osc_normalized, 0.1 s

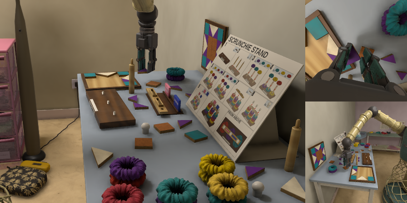R 856 20 74, 1 0 -100, 51 -86 1, 34. Base. Camera 109 -1238 474, 49 79 -36, 85 -52 3

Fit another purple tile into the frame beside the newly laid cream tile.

[-0.099, 0.148, 0.001, 0.000, 0.000, 0.000, 0.46, 0.000, 0.000, 0.000]
